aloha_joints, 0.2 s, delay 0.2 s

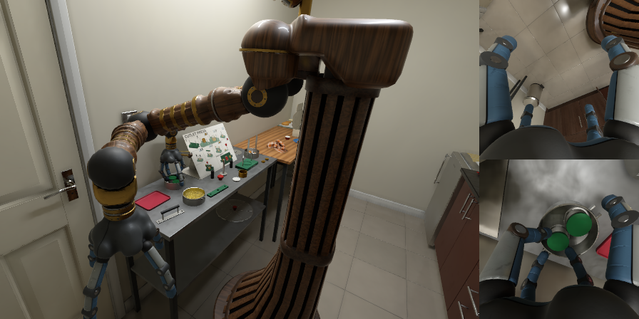R joints 37 75 -114 89 74 -67 -2, 686 -178 55, 1 -1 -100, 51 86 0, 46, tips 0 -33 179, 110 0 178, -1 32 180, -48 0 179. L joints -6 71 99 133 -70 -97 -37, 289 587 240, 0 0 -100, 0 -100 0, 195, tips 0 110 179, 110 0 179, 0 -110 179, -110 0 179. Torso joints 505. Base. Camera -58 900 731, 27 -88 -40, -94 -32 6
[-0.110, 1.233, 1.727, 2.325, -1.216, -1.692, -0.650, 1.00, 0.000, 0.110, 0.179, 0.110, 0.000, 0.179, 0.000, -0.110, 0.179, -0.110, 0.000, 0.179, 0.653, 1.314, -1.982, 1.546, 1.287, -1.168, -0.030, 0.23, 0.000, -0.033, 0.179, 0.110, 0.000, 0.178, -0.001, 0.032, 0.180, -0.048, 0.000, 0.179, 0.505, 0.000, 0.000, 0.000]

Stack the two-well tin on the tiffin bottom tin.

[-0.109, 1.233, 1.727, 2.325, -1.216, -1.693, -0.651, 1.00, 0.000, 0.110, 0.179, 0.110, 0.000, 0.179, 0.000, -0.110, 0.179, -0.110, 0.000, 0.179, 0.658, 1.323, -1.975, 1.559, 1.292, -1.179, -0.027, 0.25, 0.000, -0.034, 0.179, 0.110, 0.000, 0.178, -0.001, 0.033, 0.179, -0.048, 0.000, 0.179, 0.505, 0.000, 0.000, 0.000]
